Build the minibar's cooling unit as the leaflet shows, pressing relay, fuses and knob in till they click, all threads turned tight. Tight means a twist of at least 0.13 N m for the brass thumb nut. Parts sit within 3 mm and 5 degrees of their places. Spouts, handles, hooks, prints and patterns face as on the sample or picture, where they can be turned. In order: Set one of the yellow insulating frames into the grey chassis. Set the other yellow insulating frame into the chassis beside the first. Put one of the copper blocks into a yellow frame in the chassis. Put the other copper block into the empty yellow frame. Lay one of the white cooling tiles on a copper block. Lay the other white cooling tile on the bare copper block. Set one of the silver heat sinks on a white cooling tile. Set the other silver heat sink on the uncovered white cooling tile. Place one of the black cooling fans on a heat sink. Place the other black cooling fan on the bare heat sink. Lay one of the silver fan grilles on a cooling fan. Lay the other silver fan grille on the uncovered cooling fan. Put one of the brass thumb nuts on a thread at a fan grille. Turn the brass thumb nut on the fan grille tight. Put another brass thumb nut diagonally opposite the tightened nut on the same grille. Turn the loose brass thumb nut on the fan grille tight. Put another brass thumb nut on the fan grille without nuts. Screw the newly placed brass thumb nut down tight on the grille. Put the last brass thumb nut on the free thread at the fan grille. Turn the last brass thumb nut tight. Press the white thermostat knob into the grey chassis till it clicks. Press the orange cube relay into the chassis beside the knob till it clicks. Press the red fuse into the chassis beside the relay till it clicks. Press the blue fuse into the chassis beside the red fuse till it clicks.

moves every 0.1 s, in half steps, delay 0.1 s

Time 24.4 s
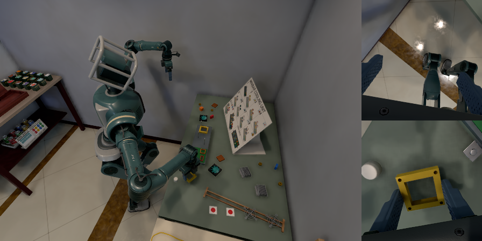C544 R505742392500600500576500565056e454674339 L472684559500600500528500404110e406644593

R523434567500482500500e559464531
R527448578501478502500
R530458585500476500500
R530472590500474500500
R532478593502474499500
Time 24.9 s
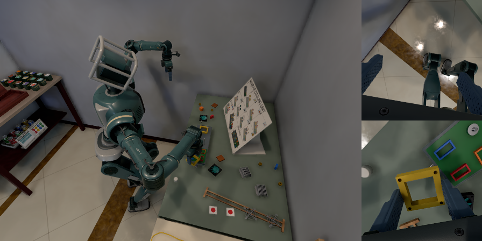C544 R510726410500600499563501577056e469665348 L472684559500600500528500404110e406644593

R532482593502474499500
R533484595500472500500e566472577
R531486596500472500500e560472582
R532488593502474499500
R530492590502474499500
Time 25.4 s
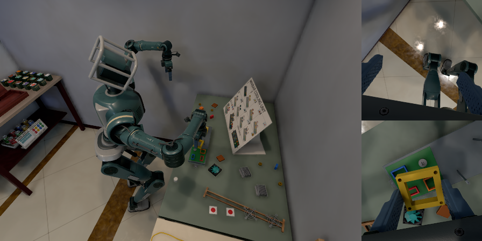C544 R519721435500600499542501591056e488657368 L472685559500600500528500404110e406644593

R529498584500476500500
R521506563500482500500
R511512537502490499500
R505510515501496497500
hold
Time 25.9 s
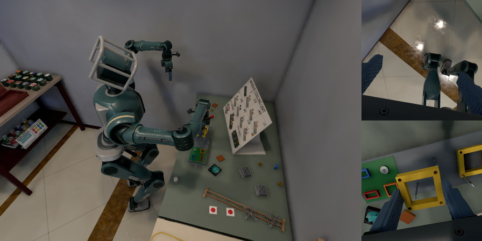C544 R525721453499600500525500597056e497657385 L472684559500600500528500404110e406644593

R502500499500500500500
hold
R499500498
hold
R500504500
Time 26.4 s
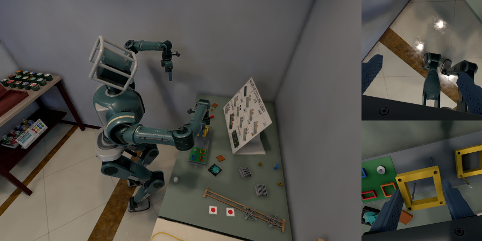C544 R525722454500600500524500597056e497657385 L472684559500600500528500404110e406644593

R502506499
R503508501
R503508501
R501510502
R500510500
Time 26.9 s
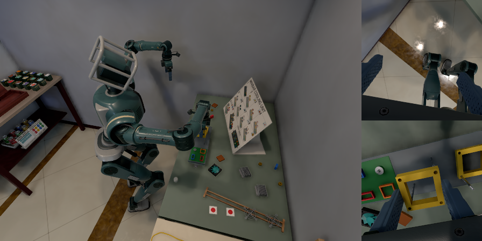C544 R525723454500600500525500597056e497658385 L472684559500600500528500404110e406644593

R500510500
R500510500
R500512500
R500512500
R500510500
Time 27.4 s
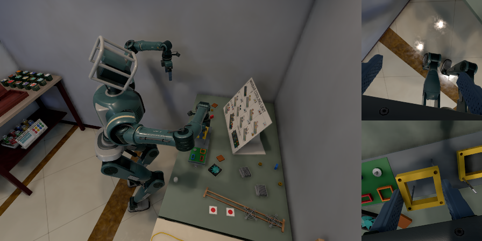C544 R525726454500600500525500597056e498659386 L472684559500600500528500404110e406644593

R500508500
R500508500
R500506500
R500504500
hold
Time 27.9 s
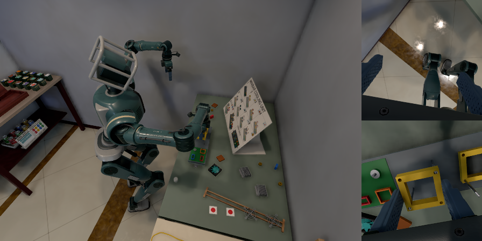C544 R526728454500600500525500597056e498660386 L472684559500600500528500404110e406644593

hold
hold
R500516500
R500532500e503506507
R500548500
R499550498
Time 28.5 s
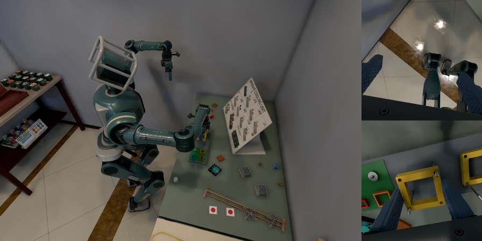C544 R525732454500600500525500597056e498661386 L472684559500600500528500404110e406644593

R499544498
R499530498
R499514498
hold
hold
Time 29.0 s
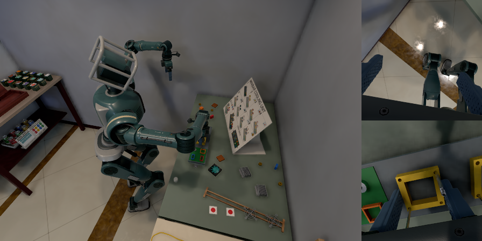C544 R526741454500600500525500597056e499665387 L472684559500600500528500404110e406644593

R500500500500500500511
hold
hold
R500500500
R500498500
R500488500
